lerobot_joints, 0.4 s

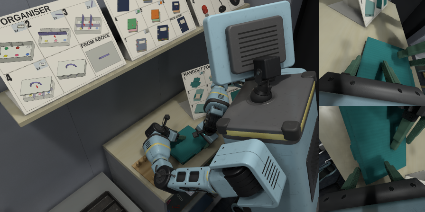R joints 97 28 -111 132 45 -91 36, 345 -113 42, 35 -9 -93, 90 -26 37, 70. L joints 71 6 -62 65 94 -69 -63, 471 -105 34, -29 -73 -62, -95 26 14, 60. Torso joints 454. Base. Camera -24 754 1063, 45 -63 -63, -84 -54 -6
{"right_j1.pos": 97.3, "right_j2.pos": 28.2, "right_j3.pos": -111.0, "right_j4.pos": 131.9, "right_j5.pos": 44.8, "right_j6.pos": -90.8, "right_j7.pos": 36.4, "right_grip.pos": 64, "left_j1.pos": 70.7, "left_j2.pos": 6.3, "left_j3.pos": -62.5, "left_j4.pos": 64.7, "left_j5.pos": 93.7, "left_j6.pos": -69.0, "left_j7.pos": -62.9, "left_grip.pos": 55, "t1.pos": 454.5, "forward.pos": 0.0, "left.pos": 0.0, "turn_left.pos": 0.0}

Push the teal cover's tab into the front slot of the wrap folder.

{"right_j1.pos": 97.4, "right_j2.pos": 28.5, "right_j3.pos": -110.9, "right_j4.pos": 131.5, "right_j5.pos": 44.9, "right_j6.pos": -90.4, "right_j7.pos": 35.8, "right_grip.pos": 64, "left_j1.pos": 70.3, "left_j2.pos": 7.0, "left_j3.pos": -62.9, "left_j4.pos": 66.3, "left_j5.pos": 92.7, "left_j6.pos": -68.6, "left_j7.pos": -62.2, "left_grip.pos": 54, "t1.pos": 454.3, "forward.pos": 0.1, "left.pos": 0.0, "turn_left.pos": 0.0}
